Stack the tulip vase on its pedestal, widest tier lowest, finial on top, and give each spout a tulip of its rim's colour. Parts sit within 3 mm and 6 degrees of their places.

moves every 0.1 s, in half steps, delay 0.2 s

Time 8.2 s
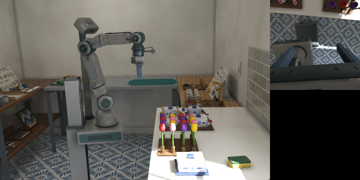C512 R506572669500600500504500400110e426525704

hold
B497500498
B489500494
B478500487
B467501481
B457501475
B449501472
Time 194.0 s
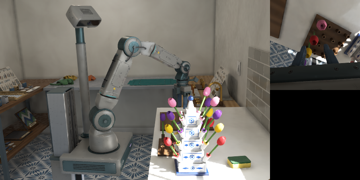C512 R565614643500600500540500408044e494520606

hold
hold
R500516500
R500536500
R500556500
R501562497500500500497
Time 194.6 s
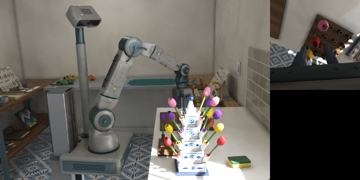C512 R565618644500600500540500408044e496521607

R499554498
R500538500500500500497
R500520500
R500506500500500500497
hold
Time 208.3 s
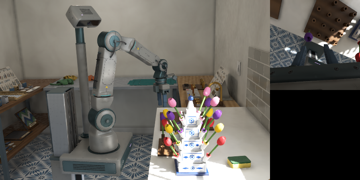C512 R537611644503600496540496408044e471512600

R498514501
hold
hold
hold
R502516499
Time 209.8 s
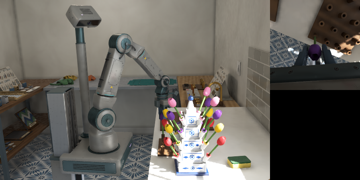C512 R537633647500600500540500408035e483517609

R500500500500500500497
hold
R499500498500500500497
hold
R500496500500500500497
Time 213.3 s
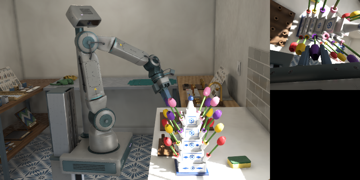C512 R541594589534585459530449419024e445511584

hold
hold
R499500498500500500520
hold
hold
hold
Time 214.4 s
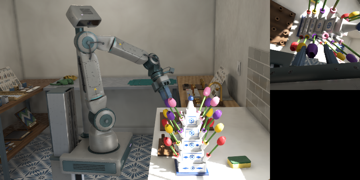C512 R540590591535585459530449419044e444511584

R520492540
R542512557504500502500
R559528569511500510500
R568540576518500515500
R569546578523500519500
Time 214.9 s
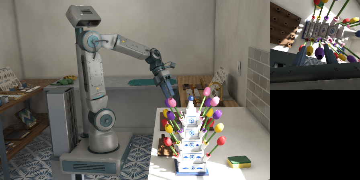C512 R545587602533586461531451418044e449511586

R568546576524500520500
R568548576526500519500
R568550576526500519500
R567552574526500519500e596534546
R563554572526500519500
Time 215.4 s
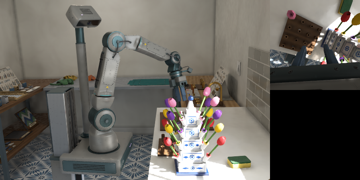C512 R563599624516597480537475411044e476513600

R558556568522498517500
R547554551517498513500
R528546530511500507500
R512532512
R502514503503500501500
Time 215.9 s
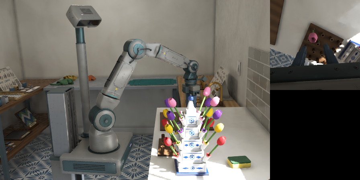C512 R578614641500600498540498408044e501524610

hold
hold
hold
R500516500
R500536500
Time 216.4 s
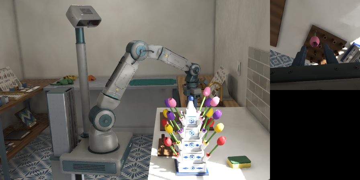C512 R579617642500600500540500408044e504526611

R501556502
R501564502500500500497
R500554500
R499538498499500498497
R499518498
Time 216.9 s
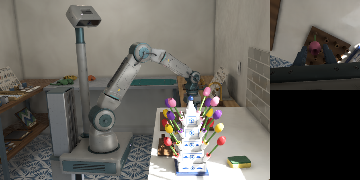C512 R579630642499600500540500408041e508530613

R498506501502500499497
hold
R500498500500500500497
hold
R500500500500500500497
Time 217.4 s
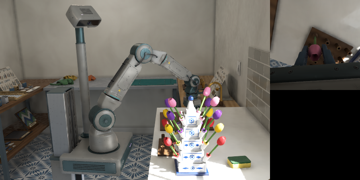C512 R579633642500600500540500408032e509530613

hold
R499500498500500500497
hold
R500496500500500500497
R500476500
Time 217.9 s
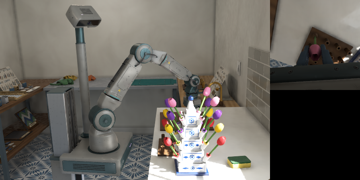C512 R579632642500600500540500408028e509530613

R500452500500500500497
R499428498
R496414493
R485410479495500496497
R468412463490500492500
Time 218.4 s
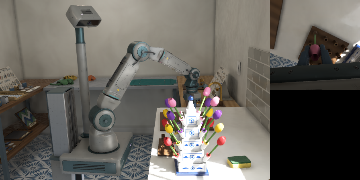C512 R579618641500600500540500408025e504526611

R455416450487500489500
R449424440483500487500
R448432434480500486500
R445436433479500485500
R443438430481500484500
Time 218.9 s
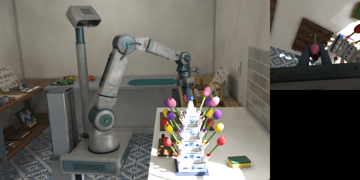C512 R569598629510599489539486409024e488517605

R440438429481500484500
R440438429479500485500
R440440429479500485500
R441440431481500484500
R439440432482500485500
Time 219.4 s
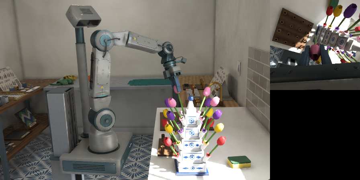C512 R553581610525593472535464414024e463511593

R446448439484500489500
R457460449489502493500
R478480464493502497500
R494500478
R501506490
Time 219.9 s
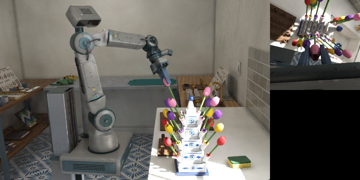C512 R539568593535585460530449419024e439512581

hold
hold
hold
R504510495
R508522490
R512530485502500499500
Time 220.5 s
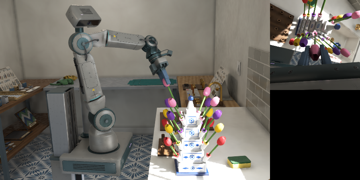C512 R539569592534584459530449419024e439512581

R514532484
R514532484
R512530485
R509522488
R505514492
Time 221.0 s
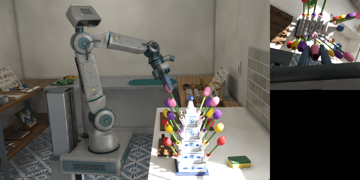C512 R542576589535585460530449419024e441512582

R502508496
hold
hold
hold
R500500500500500500520
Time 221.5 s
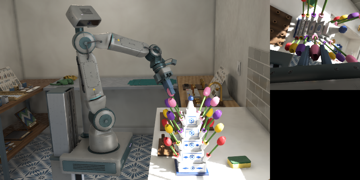C512 R544580587535585460530449419024e442512583

R500500500
hold
hold
R498490504
R491474512
R486454523e490504487
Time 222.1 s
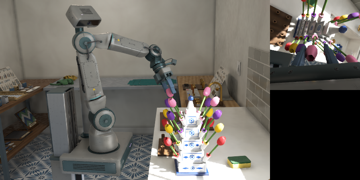C512 R543580587535585460530449419044e442512583

R480434533
R480422536
R481416530
R486426523
R492446517
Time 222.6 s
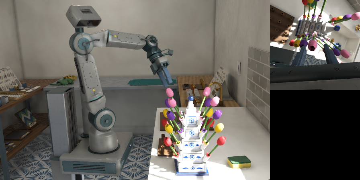C512 R540566593535585460530449419044e439513581

R495468510
hold
R500498500
hold
hold
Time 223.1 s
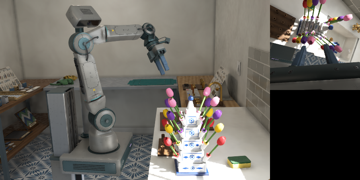C512 R537553598535585460530449419044e439513581

hold
hold
hold
hold
hold
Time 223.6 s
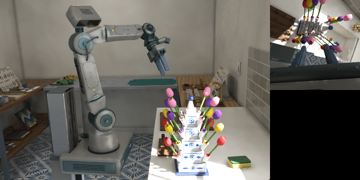C512 R537553597535585460530449419044e439513581

hold
hold
hold
hold
hold
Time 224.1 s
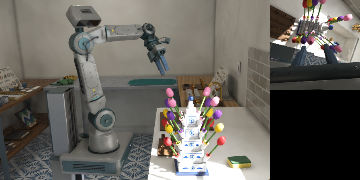C512 R537553597535585460530449419044e439513581

done
